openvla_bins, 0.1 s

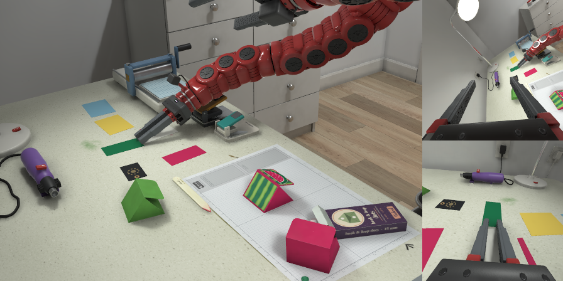R -180 -10 1332, -77 62 -14, -47 -41 78, 18. L 13 -192 768, -66 4 75, 74 23 64, 80. Camera 637, -4 -88 -48

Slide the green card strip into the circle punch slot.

128 128 128 128 128 128 51 128 128 128 128 128 128 255
